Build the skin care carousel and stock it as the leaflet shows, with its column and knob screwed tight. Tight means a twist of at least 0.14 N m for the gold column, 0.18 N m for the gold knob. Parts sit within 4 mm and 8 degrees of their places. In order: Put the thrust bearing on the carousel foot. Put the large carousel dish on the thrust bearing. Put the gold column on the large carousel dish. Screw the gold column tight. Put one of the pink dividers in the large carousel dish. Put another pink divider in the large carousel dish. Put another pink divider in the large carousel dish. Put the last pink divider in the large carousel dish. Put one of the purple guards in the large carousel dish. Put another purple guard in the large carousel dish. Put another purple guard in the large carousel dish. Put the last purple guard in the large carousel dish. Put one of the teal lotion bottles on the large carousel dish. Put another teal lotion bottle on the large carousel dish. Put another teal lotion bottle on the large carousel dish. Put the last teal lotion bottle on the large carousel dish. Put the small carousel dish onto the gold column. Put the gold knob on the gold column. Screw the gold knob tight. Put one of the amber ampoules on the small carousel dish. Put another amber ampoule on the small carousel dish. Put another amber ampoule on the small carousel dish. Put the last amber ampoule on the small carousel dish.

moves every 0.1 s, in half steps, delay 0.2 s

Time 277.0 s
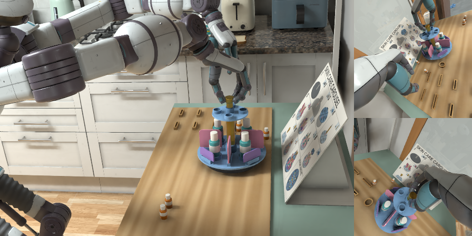C525 R529645597499600502600501503019t520539652i534578654m508577653e427585506 L532648673501600501442500581019t522470653i523414655m509446593e431604765

R503498501496610499500t506531488i497486495m500489496e543466604
R503498501496614501500t506528490i497487496m500491497
R504500501496614501500t506525492i498489496m500492497
R504500501496614501500t505522493i498490497m500493498
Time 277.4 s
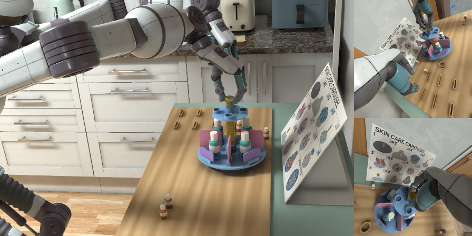C525 R529645598500600502582501442018t519539652i534578654m508576653e434577523 L532648673501600501442500581019t522470653i523414655m509446593e431604765

R504500499494612502500t505520494i498491497m500494498e542514619
R502500499495582504500t505519494m500495498e524504591
R502498499496538501500t505519495i499492498
Rt505519494i499491497
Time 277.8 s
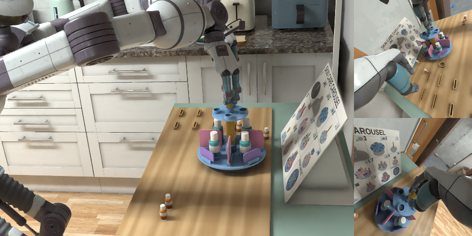C525 R529645598500600502506502400019t519538653i533578654m508576653e443579545 L532648673501600501442500581019t522470653i523414655m509446593e431604765

Rt506522493i498489497m500492497
R499500498500500500500
Rm500493497
hold
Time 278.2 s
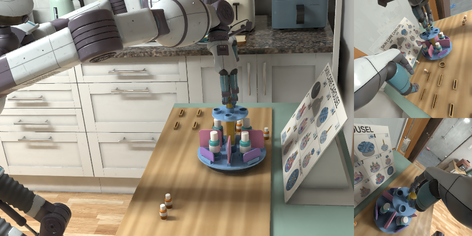C525 R529645598500600501498501400019t520538653i534579654m508576653e444579551 L532648673501600501442500581019t522470653i523414655m509446593e431604765

hold
hold
R500500500
hold
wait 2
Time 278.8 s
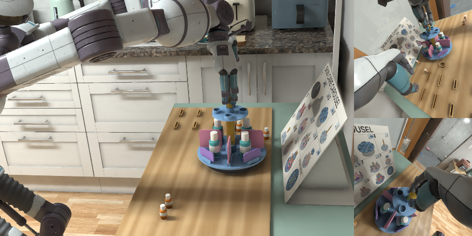C525 R529645598500600501498501400019t521538653i533579654m508576653e444579551 L532648673501600501442500581019t522470653i523414655m509446593e431604765

R501500497500498500500t502514497i499493498m500496499
R503498497498496501500t500502500i500499500m500499500
R503498497498496501500t500499500i500501500m500501500
R503500497500490500500
R503500497500460500500t500500499i500501500m500501500
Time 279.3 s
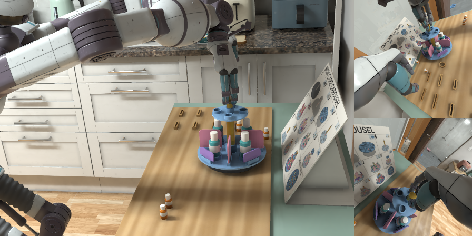C525 R529645598500600500499500400021t520537653i534579654m508576653e444578551 L532648673501600501442500581019t522470653i523414655m509446593e431604765

R503500497500426500500i500502500m500501500
R499500498500408500500t501498500i500505500m500504500
R499498498502404499500t500498500i500503500m500505500
R499498498503404501500m500503500e459494402
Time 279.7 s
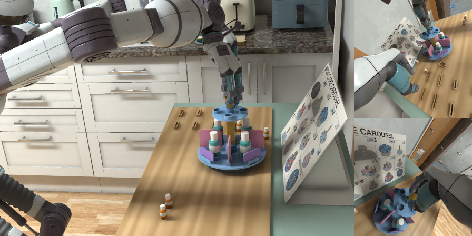C525 R530645598500600499535499406026t521534653i534581654m508578653e441576544 L532648673501600500442500581019t522470653i523414655m509446593e431604765

R499500498503404501500t500499499
R499500498504406499500m500499500
R499500498504406499500
R500500500504406501500t500501500e463536413
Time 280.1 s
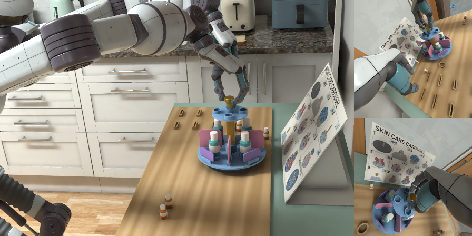C525 R530645598499600498586500450031t521532653i534584654m508582653e434575526 L532648673501600501442500581019t522470653i523414655m509446593e431604765

R500502500504408501500t500500501m500501500
R500498500504414501500i500501500m501502501
R500502500504420501500m501503501
R502500499504436499500
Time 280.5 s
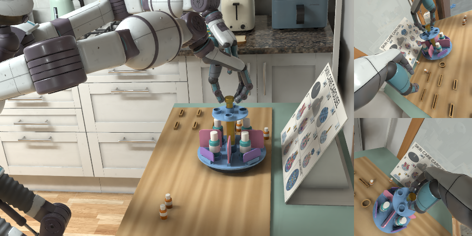C525 R529644598499600498600501506030t521532653i534584654m508582653e428581509 L532648673501600501442500581019t522470653i523414655m509446593e431604765

R502500499504466499500
hold
hold
hold
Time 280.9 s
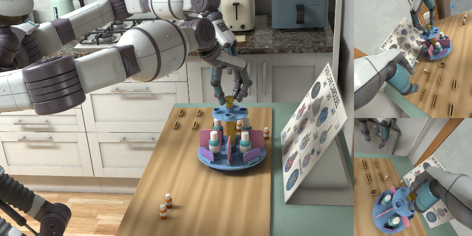C525 R530644597500600499588500548033t521532653i534585654m509584654e426590503 L532648672501600501442500581019t522470653i523414655m509446593e431604765

hold
R499502498501502502500t501502500i500499500m500499500
R500502500501504502500t501505500i500496500m500495500
R500500500500506500500
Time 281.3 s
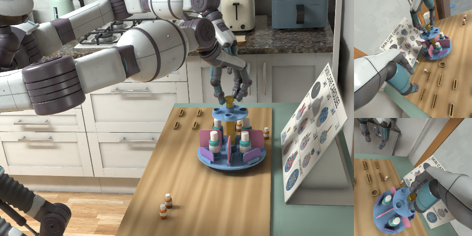C525 R530644598500600500588500548033t521532653i534585654m509584654e426591503 L532648673501600501442500581019t522470653i523414655m509446593e431604765

R499500503t500504500i500495500m500495500e496490499
R499500503500504500500t500501500i500501500m500501500
R501500502500510500500t501509498i500497499m500497499
R500502500500534500500t503523493i499491497m499491496
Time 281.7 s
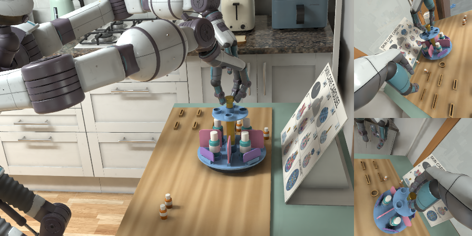C525 R529645597500600500589500545025t521535653i534580654m509580654e426590503 L532648673501600501442500581019t522470653i523414655m509446593e431604765

R500500500500558500500t504535486i498484494m499484493e504474518
R501500504500574500500t505535486i498484495
R501500504497584499500t505535486i497483494m499486494
R503498503497594499500i497483495
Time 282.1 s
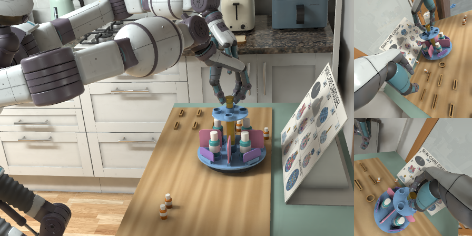C525 R529645597499600501598501518019t520539652i534579654m509576653e426586505 L532648673501600501442500581019t522470653i523414655m509446593e431604765

R503498503496602499500t505533487i497484495
R504500501496610501500t505530488i498485495m500488495e544464607
R504500501496614501500t505527490i498487496m500490496
R504498501496614501500t505524492i498489497m500492497
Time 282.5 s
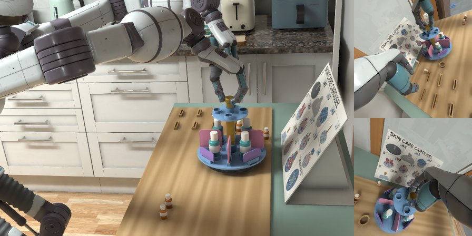C525 R529645598500600502587501451018t520539653i534578654m508576653e432579517 L532648673501600501442500581019t522470653i523414655m509446593e431604765

R504498501496614501500t505522493i498491497m500493497
R504500499494612502500t504520494m500493498e542516619
R502498499494582502500t504519495i499492498m500494498
R502498499496538501500t505519495e511502545
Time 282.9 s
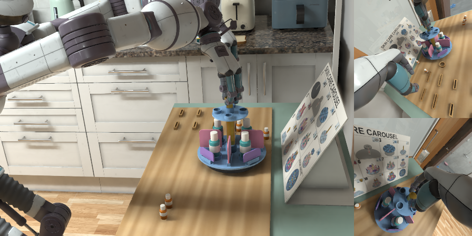C525 R529645598501600502524502403019t520538653i534578654m508576653e441578540 L532648673501600501442500581019t522470653i523414655m509446593e431604765

Rt505518495
Rt505517495
R500500500500500500500t504516496i498493498m500495498
Rt504516495
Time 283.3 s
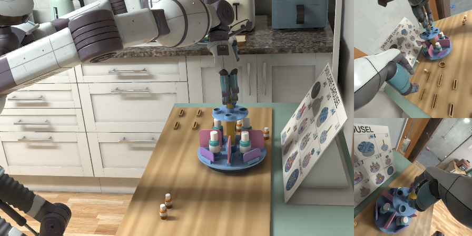C525 R529645598500600501498501400020t520538653i534578654m508577654e444579551 L532648673501600501442500581019t522470653i523414655m509446593e431604765

hold
hold
hold
R503500497500498500500t502508498i499496499m500498499
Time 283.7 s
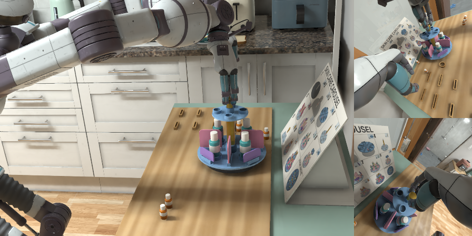C525 R529645598500600501498501400020t521538653i533579654m508577654e444579551 L532648673501600501442500581019t522470653i523414655m509446593e431604765

R503498497498496501500t499500500i500499500m500499500
R503498497498496501500t500499500i500501500m500501500
R503500497500490500500
R504500499500460500500t501500500i500502500m500502500
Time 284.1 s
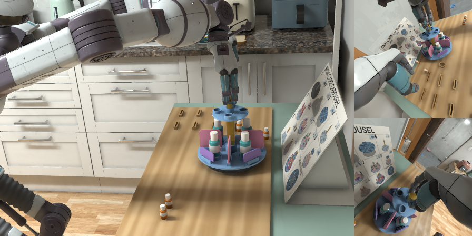C525 R529645598500600500500500400022t520536653i533579655m508577654e444579551 L532648673501600501442500581019t522470653i523414655m509446593e431604765

R502500499500426500500i500502500m500502500
R499500498500408500500t501497500i500505500m500505500
R499500496502404499500t500497499i500503500m500505500
R499500498502404499500m500503500e459492402
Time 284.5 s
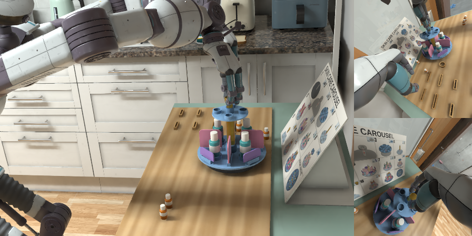C525 R530645598500600499535499406026t521534653i533581654m508579654e442576544 L532648673501600500442500581019t522470653i523414655m509446593e431604765

R499500498503406501500
R500500500503406501500m500499500
R498502501504404501500m500499500
R498500501504406501500m500501500e462538412
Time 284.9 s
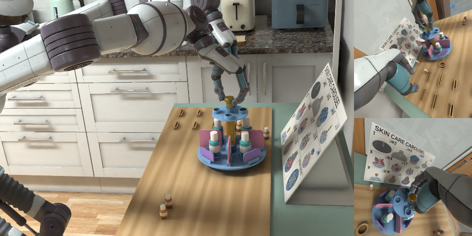C525 R530645597499600498586500449032t521531652i533584654m508583654e434574526 L532648673501600501442500581019t522470653i523414655m509446593e431604765

R499500498504410499500t500500501
R502498499504414499500i500501500
R502502499504420501500
R502500499504438501500
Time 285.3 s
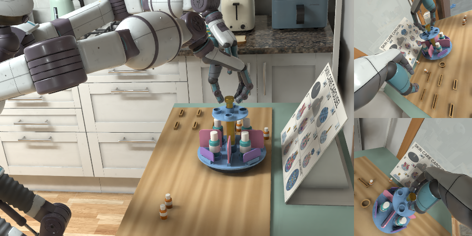C525 R529645598500600498599500513033t521531653i533584654m508584654e428581509 L532648673501600501442500581019t522470653i523414655m509446593e431604765

R502502499504466501500t501500500e497524486
R500500500m501501501
hold
hold
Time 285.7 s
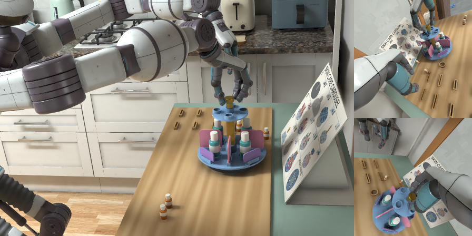C525 R530645597500600499588500548033t521531653i533585654m508584654e426590503 L532648672501600501442500581019t522470653i523414655m509446593e431604765

hold
R500502500500502500500t500502500i500499500m500498500
R500502500500504500500t500505500i500496500m500494500
R499500503500506500500t500505500
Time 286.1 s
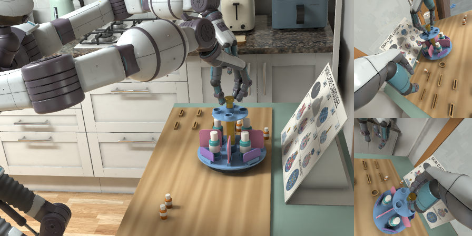C525 R530645598500600500588500548034t521531653i533585654m509585655e426590503 L532648673501600501442500581019t522470653i523414655m509446593e431604765

Rt500505500i500496500m500494500
R499500503500504500500t500501500i500498500m500499500
R500502500500510500500t501509498i500497499m499496498
R500502500500534500500t502520494i499492498m499491496
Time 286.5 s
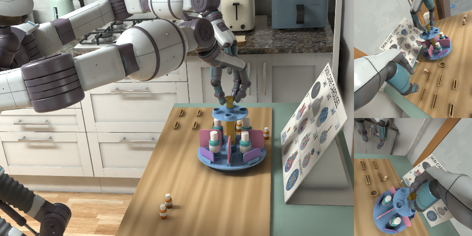C525 R529645598500600500589500545025t521534654i533581654m509579655e426589503 L532648673501600501442500581019t522470653i523414655m509446593e431604765

R501500502500558500500t504530490i498488496m499487494e506478519
R501500504500574500500t504531489i498487496m499488495
R501500504500584500500t504530489
R503500503498594501500i498486495m500488495e529452573
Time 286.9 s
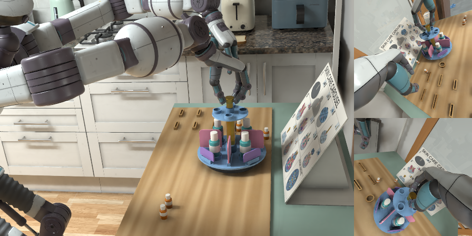C525 R529645597500600501598500517019t520538653i533578654m509576653e426586505 L532648673501600501442500581019t522470653i523414655m509446593e431604765

R503500503496602501500t504528491i498487496
R503500503496610499500t504526491i498488496m500489496
R503500501496614499500t504524492i499489497m500490497
R504500501496614501500t504522493i499491497m500492497e549492623
